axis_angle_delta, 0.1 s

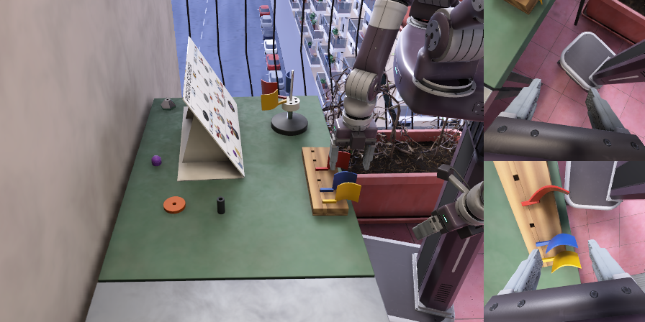R 228 226 114, -1 -2 -100, -97 -25 1, 74. L 27 377 83, 28 -40 -87, -82 -57 0, 74. Base. Camera 261 1124 781, 21 -76 -61, -97 -26 -1

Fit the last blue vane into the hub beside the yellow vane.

right position: -0.2 0.3 -0.1; rotation: 0.53 -0.14 0.84 1.1
left position: 0.0 0.0 0.0
base: 0.0 0.0 0.0
